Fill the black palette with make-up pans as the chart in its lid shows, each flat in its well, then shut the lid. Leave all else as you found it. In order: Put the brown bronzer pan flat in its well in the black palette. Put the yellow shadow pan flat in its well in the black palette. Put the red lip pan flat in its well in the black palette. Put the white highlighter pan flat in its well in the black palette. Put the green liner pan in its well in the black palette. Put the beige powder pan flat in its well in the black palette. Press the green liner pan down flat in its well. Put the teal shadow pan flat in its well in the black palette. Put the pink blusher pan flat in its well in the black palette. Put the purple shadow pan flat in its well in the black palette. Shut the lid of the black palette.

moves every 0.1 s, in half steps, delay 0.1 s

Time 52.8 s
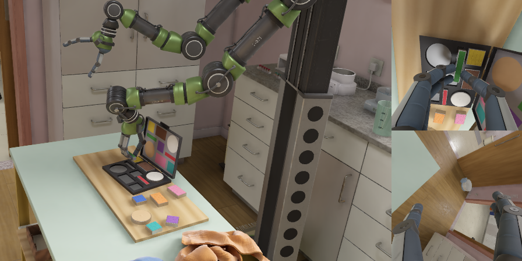C524 R391630690424564486435425511126t500425646i512574647m488574647e501614715 L453697626500600500576500565009t500515645i512490647m488488646e523615616

L504520501
L502512500500500500500
hold
hold
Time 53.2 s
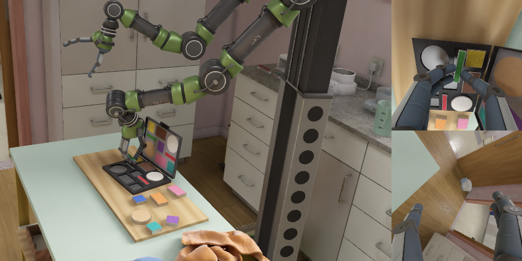C524 R391629690424564486435425511126t500425646i512574647m488574647e501614715 L454699626500600500577500564009t500515645i512490647m488488646e521614616

hold
L500510498500492500500
L501518496500484500500
L501526494500482500500
L501526494
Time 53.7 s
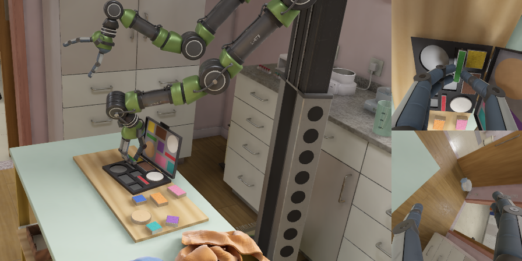C524 R391630690424564486435425511126t500425646i512574647m488574647e501614715 L454701626500600500574500567009t500515645i512490647m488488646e521613616

L501524496500494500500
L500518498
L502512500
hold
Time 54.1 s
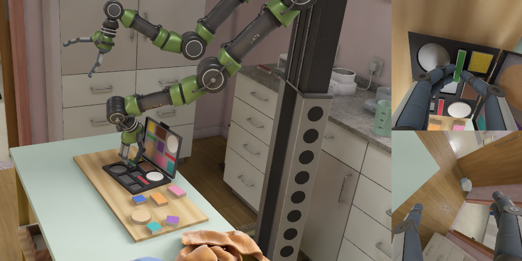C524 R391629690424564486435425511126t500425646i512574647m488574647e501614715 L453704625500600500571500570009t500515644i512490647m488488646e518611615

hold
hold
Lt500497499i500504498m500503499
Lt500501500i500501500m500501500
Lt500502500i500498500m500499500
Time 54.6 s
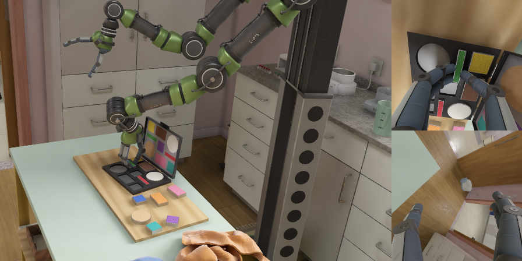C524 R391630690424564486435425511126t500425646i512574647m488574647e501614715 L453705625500600500571500570009t500515644i512490647m488487646e518611615

Lm500498500
Lm500499500
L504500501
L504494501
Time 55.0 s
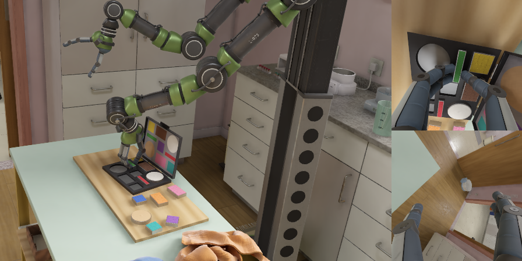C524 R391630690424564486435425511126t500425646i512574647m488574647e501614715 L453705625500600500571500570011t500516644i512489646m488486646e518612615

L504488501
L502480500
L502474500
hold
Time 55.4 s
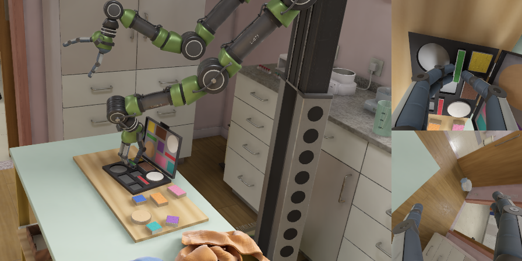C524 R391630690424564486435425511126t500425646i512574647m488574647e501614715 L454703625500600500571500570013t500517644i512488647m488486646e520613616

L502488498i500499500
L502498498t500499501i500496500m500499500
Lt500500501
hold
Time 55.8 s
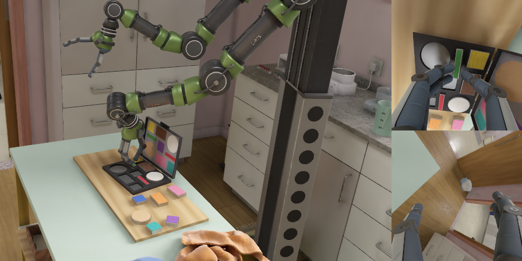C524 R391630690424564486435425511126t500425646i512574647m488574647e501614715 L454700625500600500571500570014t500516645i512486647m488485646e522614616

Li500499500m500499500
L495494495500504502500t500509500i500492500m500491500
L487480483497512504500t500517500i500483500m500483500
L470472459492526507500t500524500i500476500m500476500
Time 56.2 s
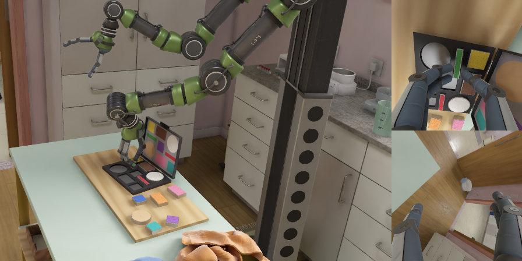C524 R391629690424564486435425511126t500425646i512574647m488574647e501614715 L453700625500600500572500570023t500521645i512481647m488481646e521614615

L456474429488546510500t500526500i500473500m500473500
L446484405485564513500t500520500i500479500m500479500
L449494391487576514500
L466502389489582512500
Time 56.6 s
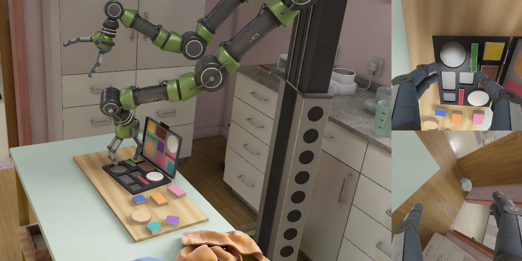C524 R391630690424564486435425511126t500425646i512574647m488574647e501614715 L446696613493600495587509548079t500549646i512453647m488453647e514607613

L490504392494584509500
L520502396497586505500
L545498401500586500500
L567496406501584494500
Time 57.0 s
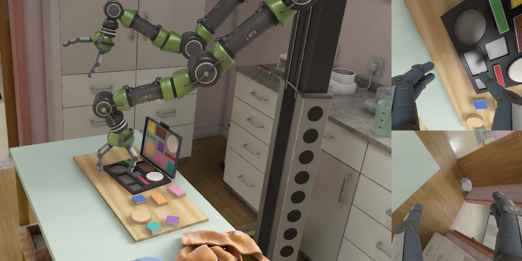C524 R391630690424564486435425511126t500425646i512574647m488574647e501614715 L444696595486599497599514503084t500551646i512450647m488450647e516609608

L578494410500584490500
L580494411499584487500
L578492410497584487500
L571492407494584489500
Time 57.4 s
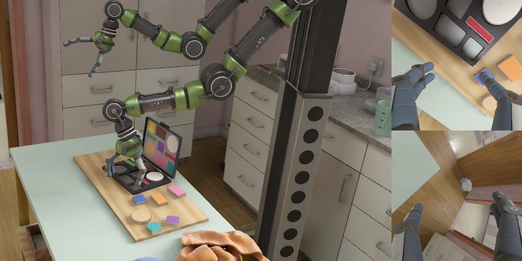C524 R391629690424564486435425511126t500425646i512574647m488574647e501614715 L456695580491600503590510457084t500551646i512450647m488450647e528617605

L563490405494584491500
L555494401493586492500
L548496398493586494500
L541506402493582496500
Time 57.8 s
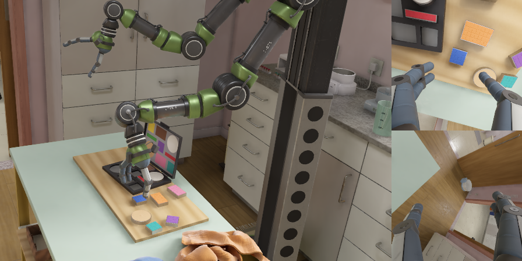C524 R391629690424564486435425511126t500425646i512574647m488574647e501614715 L466694564498600504560504420084t500551646i512450647m488450647e538623604

L533518409492574498500
L525536432494556499500
L515550456496536499500
L508548481
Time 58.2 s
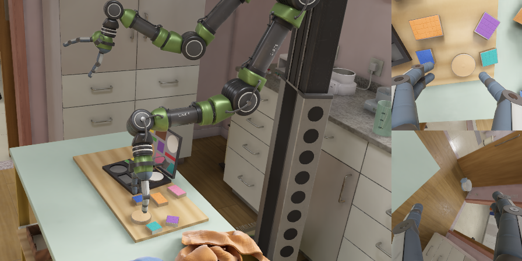C524 R391629690424564486435425511126t500425646i512574647m488574647e501614715 L471697550500600501524501403084t500551646i512450647m488450647e544625602

hold
L500514500
hold
hold
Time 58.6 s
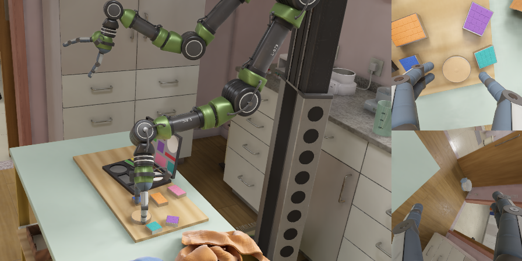C524 R391630690424564486435425511126t500425646i512574647m488574647e501614715 L471702548500600500519500402084t500551646i512450647m488450647e543624601

hold
L500502500t500496500i500503500m500504500
L496506499t500495500i500504500m500505500
L496512499i500504500
L498518500t500499500i500501500m500501500
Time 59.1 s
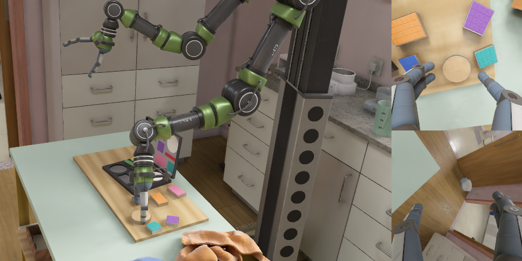C524 R391629690424564486435425511126t500425646i512574647m488574647e501614715 L471702548500600500520500402078t500548646i512452647m488453647e543624601

L502522502t500496500i500503500m500504500
L502522500t500499500m500501500
Lt500497500m500503500
L500508500t500501500m500499500
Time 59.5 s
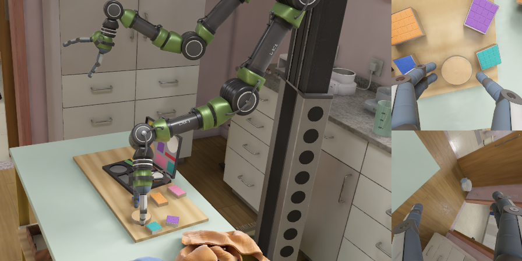C524 R391630690424564486435425511126t500425646i512574647m488574647e501614715 L471705548500600500520500402073t500545646i512454647m488456647e542624601

hold
Lt500501500m500499500
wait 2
L502502500t500495500i500505500m500505500
L502504500
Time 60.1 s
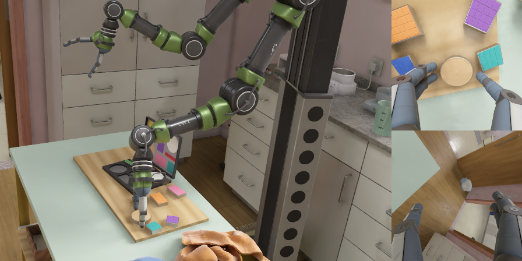C524 R391629690424564486435425511126t500425646i512574647m488574647e501614715 L471706548500600500520500402072t500545646i512456647m488456647e541623600

Lt500495500m500505500
L502504500t500495500i500505500m500505500
L502498502t500495500i500505500m500505500
L502490502t500495500i500505500m500505500
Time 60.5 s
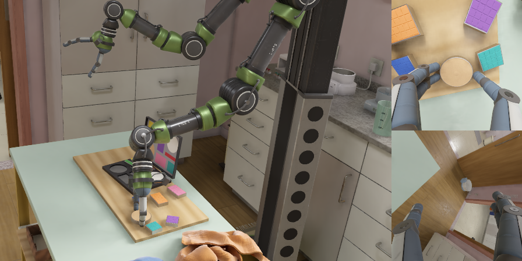C524 R391629690424564486435425511126t500425646i512574647m488574647e501614715 L471707548500600500520500402061t500539646i512461647m488461647e541623600

L502470502t500499500i500505500m500505500
L498450508500502500500t500498500i500501500m500501500
L490440530500504500500t500494499i500503499m500503499
L477440563500506500500t500490498i500505499m500505499
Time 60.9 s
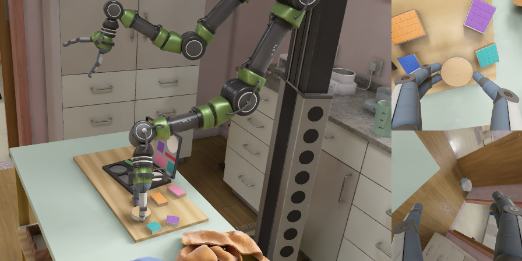C524 R391629690424564486435425511126t500425646i512574647m488574647e501614715 L470700549500600500519500402058t500538646i512463647m488464647e543624602

L463454600500510500500t500490498i500507499m500506499
L450466629500514500500i500508499m500507499
L444480648500516500500t500491499m500508499
L441484653500514500500
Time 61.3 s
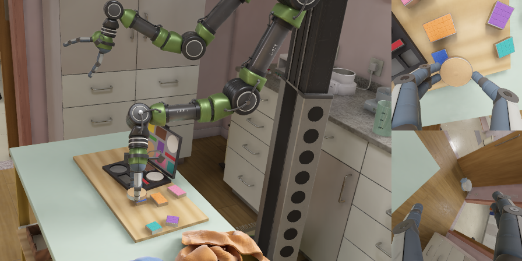C524 R391629690424564486435425511126t500425646i512574647m488574647e501614715 L463693568500600500512500401056t500536645i512463647m488464646e543625608

L441488653500514500500
L441488653500514500500
L441490653502516500500
L442492651502516500500
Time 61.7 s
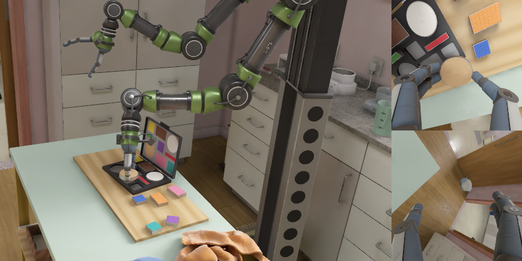C524 R391629690424564486435425511126t500425646i512574647m488574647e501614715 L453691593500600499504499400056t500536645i512463647m488464646e538623615

L442500647502516500500
L446512638500514500500
L459530606500510500500
L475544570502506500500
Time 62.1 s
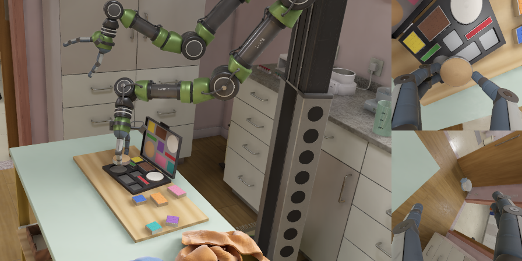C524 R391630690424564486435425511126t500425646i512574647m488574647e501614715 L444693615500600499496499400056t500536645i512463647m488464646e528618624

L489544534502504500500
L497536514
L500522502
hold
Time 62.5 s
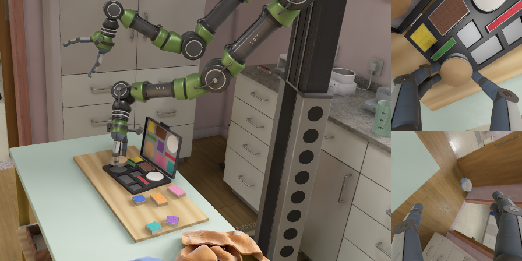C524 R391630690424564486435425511126t500425646i512574647m488574647e501614715 L442699620500600500494500400056t500536645i512463647m488464646e524615626

hold
L502502500
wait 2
L500514498
L498526498
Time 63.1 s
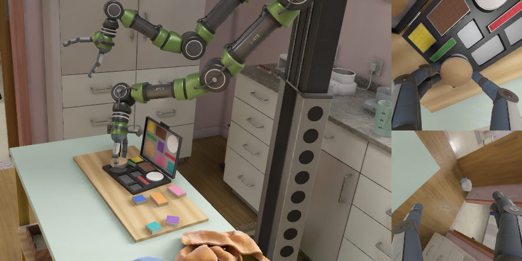C524 R391630690424564486435425511126t500425646i512574647m488574647e501614715 L442699620500600500494500400056t500536645i512463647m488464646e524615626

L498532498
L498530498
L502520498
hold
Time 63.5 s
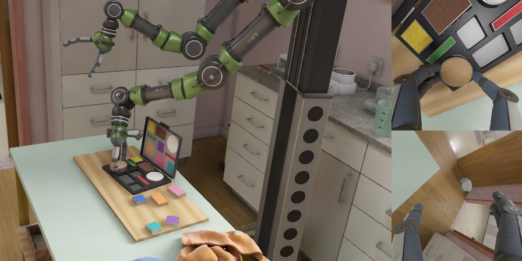C524 R391630690424564486435425511126t500425646i512574647m488574647e501614715 L441704620500600500494500400056t500536645i512463647m488464646e520612626

hold
hold
hold
hold
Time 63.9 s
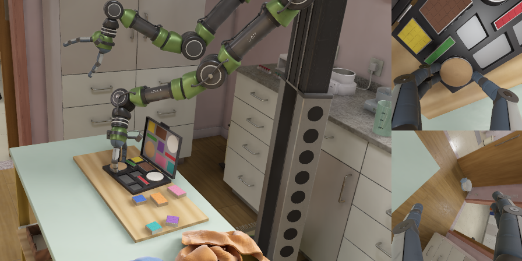C524 R391629690424564486435425511126t500425646i512574647m488574647e501614715 L442705620500600500494500400056t500537645i512463647m488464646e520612626

Lt500496500i500504500m500504500
Lt500499500i500500501m500500501
Lt500501500i500498500m500498500
L500500500t500503500i500497500m500497500
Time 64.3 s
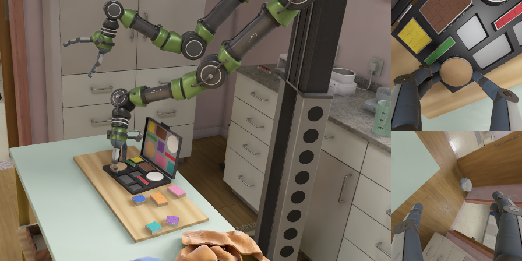C524 R391630690424564486435425511126t500425646i512574647m488574647e501614715 L442705620500600500494500400058t500537646i512462647m488463647e520612626

L502488500t500504500i500496500m500496500
L502472500500498500500i500497500m500497500
L505466503500490500500
L511470506502480498500
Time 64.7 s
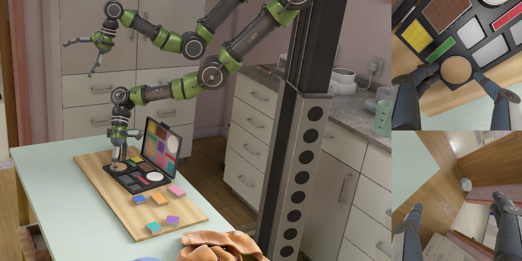C524 R391630690424564486435425511126t500425646i512574647m488574647e501614715 L442701620500600500496500400065t500541645i512459647m488459647e522614626

L520482510505462495500t500501500
L526490514508448493500
L531494517511436494500
L535498520511430494500
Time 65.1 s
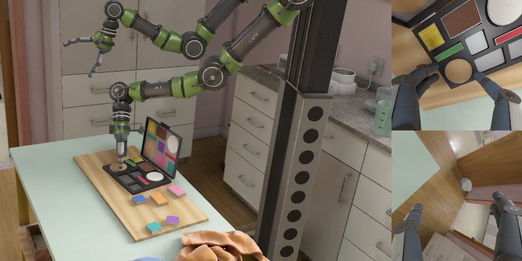C524 R391630690424564486435425511126t500425646i512574647m488574647e501614715 L445699622502600504521504402066t500542645i512459647m488459647e521613626

L536498522513426495500
L537500520513426495500
L535502518513432497500
L532508515511444498500
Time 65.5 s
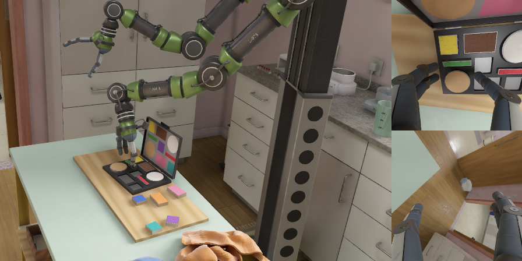C524 R391630690424564486435425511126t500425646i512574647m488574647e501614715 L450698625501599511555509417066t500542645i512459647m488459647e521613624

L522518511509460498500
L515526507506476499500
hold
L504512501
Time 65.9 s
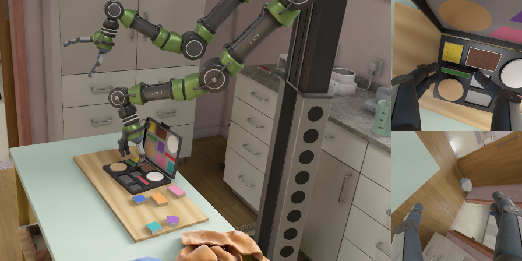C524 R391629690424564486435425511126t500425646i512574647m488574647e501614715 L454701627499599516572512432066t500542645i512459647m488459647e522614623

hold
hold
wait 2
L500506502
L497508504
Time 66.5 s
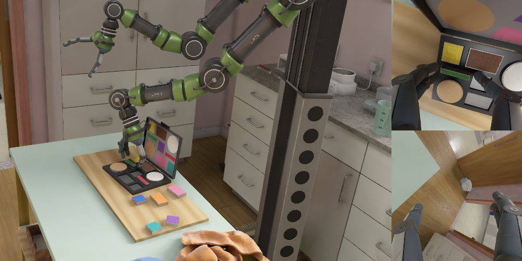C524 R391629690424564486435425511126t500425646i512574647m488574647e501614715 L454702627499599516573512432066t500542645i512459647m488459647e522614623

L495510505
L497506505
L497504505
L497502504
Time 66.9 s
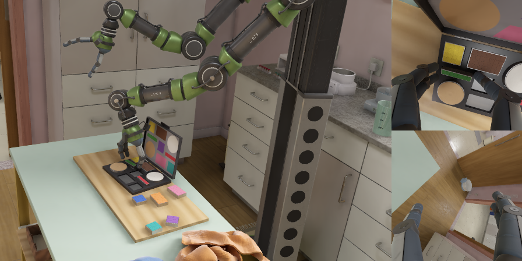C524 R391630690424564486435425511126t500425646i512574647m488574647e501614715 L453703628499599516573512432066t500542645i512459647m488459647e520613623

L498502502
L496502499
hold
L496502497
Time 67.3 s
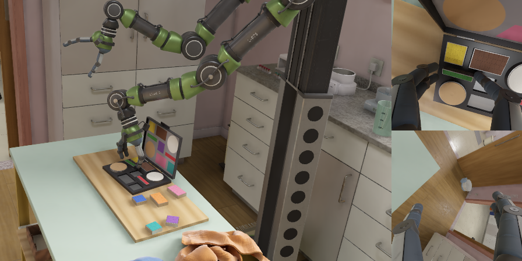C524 R391629690424564486435425511126t500425646i512574647m488574647e501614715 L452703628499599516572512432066t500542645i512459647m488459647e519611623

hold
L496500499
hold
hold
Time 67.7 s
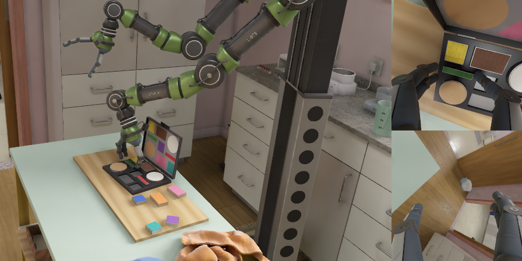C524 R391630690424564486435425511126t500425646i512574647m488574647e501614715 L451703628499599516572512432066t500542645i512459647m488459647e518611623

hold
L503484496i500504500m500503500
L507468487500502500500t500497500i500502500m500502500
L513460458498506500500t500493499i500505499m500505499
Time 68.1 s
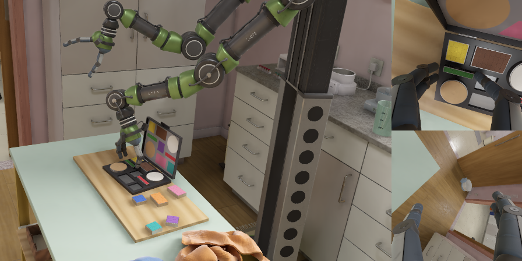C524 R391630690424564486435425511126t500425646i512574647m488574647e501614715 L451702628499599516572512432065t500542645i512460647m488460647e519612623

L518466426496510501500t500492499i500505499m500505499
L521482388494516501500t500499500i500501500m500501500
L526496365493518503500
L534506350492518500500
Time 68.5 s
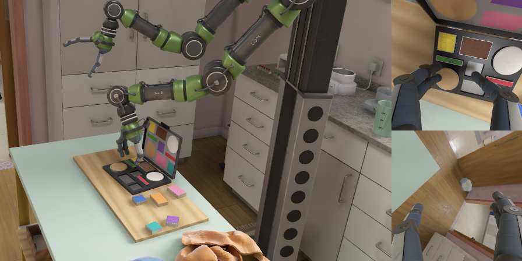C524 R391629690424564486435425511126t500425646i512574647m488574647e501614715 L454697616499599514568511428056t500537645i512463646m488464646e526617618

L538510347491514502500
L548506349492506500500m500499500
L556502350492498500500
L565494354490492500500
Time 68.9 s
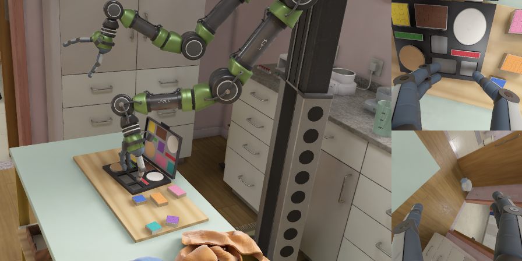C524 R391630690424564486435425511126t500425646i512574647m488574647e501614715 L460698590500599511563508423059t500538645i512462647m488463647e533621610

L569488355490490498500
L571484358490492498500
L567482357492494498500
L563486356492498500500
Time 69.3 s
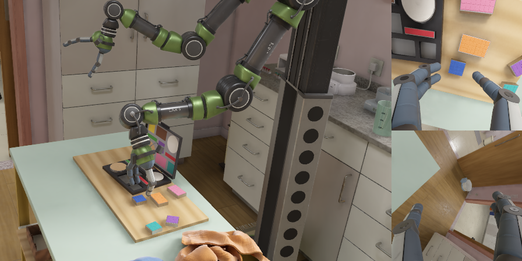C524 R391629690424564486435425511126t500425646i512574647m488574647e501614715 L469696569500600507566505425059t500539645i512462647m488462646e539623605

L557492357490500500500
L550508368490502500500
L542524388492504500500
L528542426
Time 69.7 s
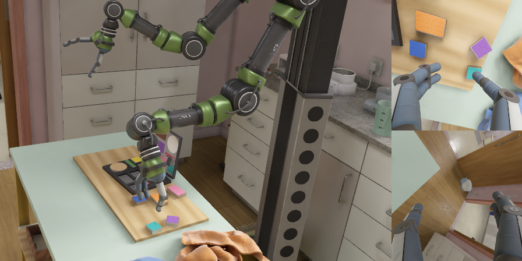C524 R391629690424564486435425511126t500425646i512574647m488574647e501614715 L480695543500600502567501425059t500539645i512462647m488462646e542623597

L516548461
L507538487
L503522496
L502508502498500500500
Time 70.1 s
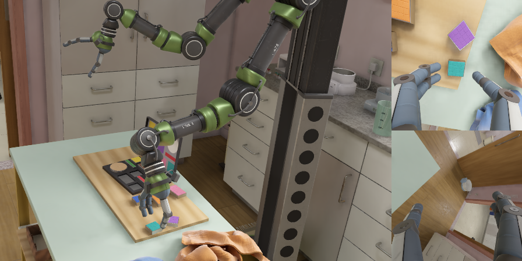C524 R391629690424564486435425511126t500425646i512574647m488574647e501614715 L482701536500600501566501424059t500539645i512462647m488462646e541622594

hold
hold
hold
L500512500t500495500i500505500m500505500
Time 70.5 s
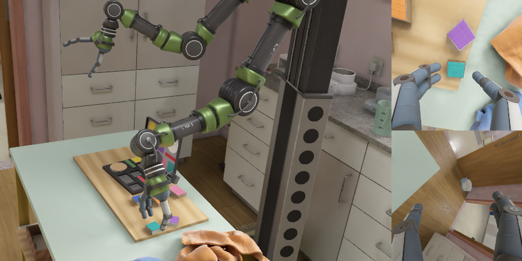C524 R391629690424564486435425511126t500425646i512574647m488574647e501614715 L483702536500600500566500424059t500539645i512462647m488462646e541622594

L498522502
L498528502t500495500i500505500m500505500
L498526502t500495500i500505500m500505500
L500518500t500495500i500505500m500505500
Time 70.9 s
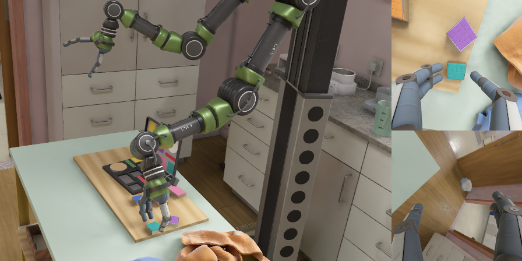C524 R391629690424564486435425511126t500425646i512574647m488574647e501614715 L482705536500600500566500424051t500534645i512467647m488466647e539621593

Lt500495500i500505500m500505500
L502504500t500495500i500505500m500505500
L502500500t500495500i500505500m500505500
L502494500t500495500i500505500m500505500
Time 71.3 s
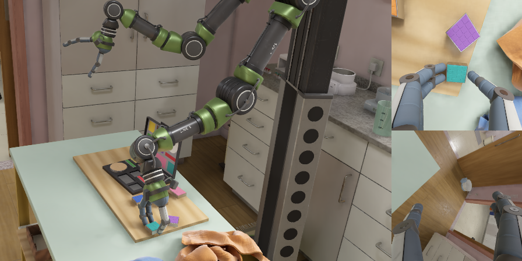C524 R391629690424564486435425511126t500425646i512574647m488574647e501614715 L482707536500600500566500424038t500528645i512473647m488473647e538620593

L502488502t500500501i500502500m500505500
L502470502t500497499i500502499m500502499
L498452508t500493498i500504499m500504499
L490440527500502500500t500490496i500506498m500505498
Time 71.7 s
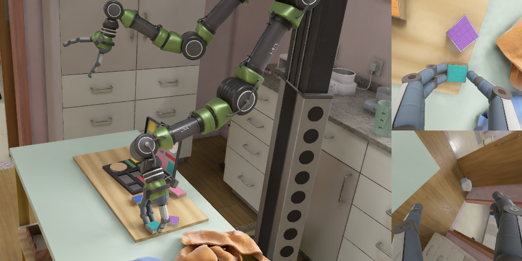C524 R391630690424564486435425511126t500425646i512574647m488574647e501614715 L482704536500600500566500424035t500527646i512474647m488474647e540621594

L480440555t500491497
L469452591500502500500t500491498i500508498m500507498
L456464622t500492498m500508498
L450478641500502500500
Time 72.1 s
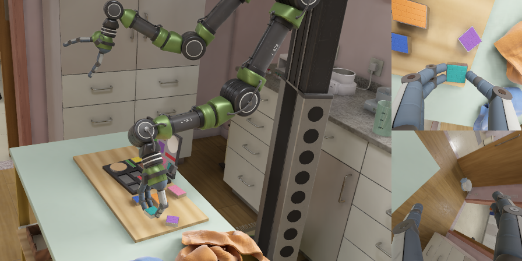C524 R391629690424564486435425511126t500425646i512574647m488574647e501614715 L478694545500600500565500424034t500525645i512474647m488474646e542624600

L447484646
L446486648
L447488646502502500500
L450498641
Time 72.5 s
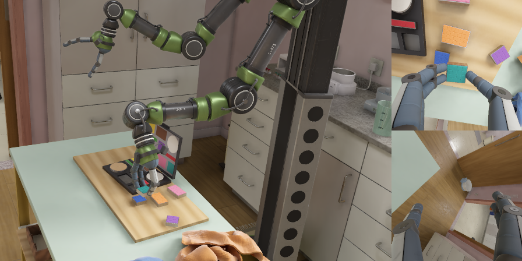C524 R391630690424564486435425511126t500425646i512574647m488574647e501614715 L469691569500600499564499423034t500525645i512474647m488474646e540624608

L455512627502502500500
L468530595
L479544561
L492546529
